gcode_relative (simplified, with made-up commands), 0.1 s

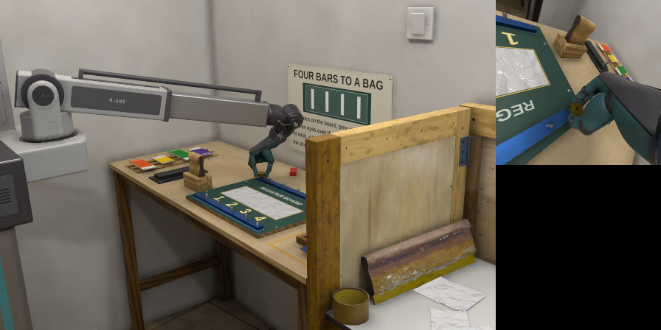R 720 -102 40, -1 -1 -100, -54 84 0, 22, tips 15 28 122, 24 63 123, 6 65 123, -8 31 77, -18 32 69. Base. Camera -359 -1633 645, 53 79 -29, 82 -57 -4

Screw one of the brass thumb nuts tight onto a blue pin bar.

G91 G1 X0.1 Y0.5 Z0.2 A0.2 B-0.2 C-9.2 S6.0
M100 (ring) 0.1 -0.4 -1.6
M100 (little) 0.3 0.4 -1.0
